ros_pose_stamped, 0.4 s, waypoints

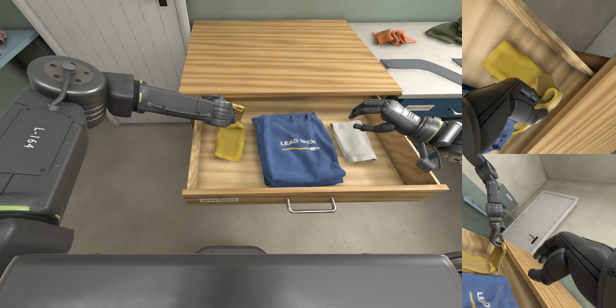R 455 -337 280, 48 53 -70, 47 52 71, 19, tips 13 23 104, 18 55 105, 3 56 105, -11 56 102, -23 57 92. L 632 17 169, 97 -18 -15, 15 -3 99, 3, tips 15 -34 104, 18 -50 106, 3 -49 106, -11 -46 102, -23 -48 91. Base. Head 0 57. Camera 123 -2 636, 54 0 -84, 0 -100 0
right_pose: {position: {x: 0.4546, y: -0.3368, z: 0.2802}, orientation: {x: 0.331, y: 0.862, z: 0.358, w: 0.138}}
right_gripper: {position: 0.0194}
right_thumb: {thumb_x: 0.0125, thumb_y: 0.0234, thumb_z: 0.1044}
right_index: {index_x: 0.0178, index_y: 0.0553, index_z: 0.1054}
right_middle: {middle_x: 0.0033, middle_y: 0.0556, middle_z: 0.1053}
right_ring: {ring_x: -0.0108, ring_y: 0.0558, ring_z: 0.1022}
right_little: {little_x: -0.0230, little_y: 0.0571, little_z: 0.0921}
left_pose: {position: {x: 0.6316, y: 0.0168, z: 0.1687}, orientation: {x: 0.584, y: 0.486, z: 0.417, w: 0.499}}
left_gripper: {position: 0.0030}
left_thumb: {thumb_x: 0.0149, thumb_y: -0.0335, thumb_z: 0.1042}
left_index: {index_x: 0.0182, index_y: -0.0497, index_z: 0.1063}
left_middle: {middle_x: 0.0033, middle_y: -0.0486, middle_z: 0.1063}
left_ring: {ring_x: -0.0107, ring_y: -0.0460, ring_z: 0.1021}
left_little: {little_x: -0.0232, little_y: -0.0479, little_z: 0.0915}
base: {forward: 0.0000, left: 0.0000, turn_left: 0.000}
head: {pan: -0.001, tilt: 1.001}

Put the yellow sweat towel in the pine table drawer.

right_pose: {position: {x: 0.4545, y: -0.3367, z: 0.2803}, orientation: {x: 0.331, y: 0.862, z: 0.358, w: 0.138}}
right_gripper: {position: 0.0195}
right_thumb: {thumb_x: 0.0122, thumb_y: 0.0229, thumb_z: 0.1047}
right_middle: {middle_x: 0.0033, middle_y: 0.0555, middle_z: 0.1053}
right_ring: {ring_x: -0.0108, ring_y: 0.0559, ring_z: 0.1022}
right_little: {little_x: -0.0229, little_y: 0.0571, little_z: 0.0921}
left_pose: {position: {x: 0.5539, y: 0.0119, z: 0.0990}, orientation: {x: 0.627, y: 0.518, z: 0.371, w: 0.448}}
left_gripper: {position: 0.0000}
left_thumb: {thumb_x: 0.0145, thumb_y: -0.0395, thumb_z: 0.1022}
left_index: {index_x: 0.0179, index_y: -0.0461, index_z: 0.1052}
left_middle: {middle_x: 0.0035, middle_y: -0.0463, middle_z: 0.1050}
left_ring: {ring_x: -0.0107, ring_y: -0.0459, ring_z: 0.1021}
